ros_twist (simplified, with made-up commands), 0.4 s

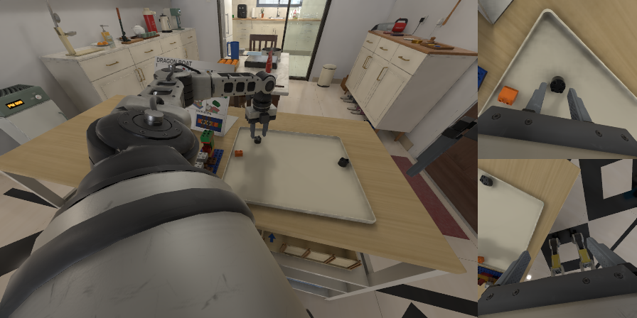R 402 27 263, 0 0 -100, 0 -100 0, 110. L 417 524 47, -1 0 -100, 98 -21 -1, 42. Base. Head 62 44. Camera 79 72 447, 34 63 -70, 88 -47 0

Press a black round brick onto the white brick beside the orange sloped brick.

right_twist: {linear: {x: 0.000, y: 0.000, z: 0.000}, angular: {x: 0.00, y: 0.00, z: 0.00}}
right_gripper: {position: 0.110}
left_twist: {linear: {x: 0.001, y: 0.002, z: -0.009}, angular: {x: 0.00, y: 0.00, z: 0.02}}
left_gripper: {position: 0.042}
cmd_vel: {linear: {x: 0.000, y: 0.000}, angular: {z: 0.000}}
head: {pan: 0.00, tilt: 0.00}
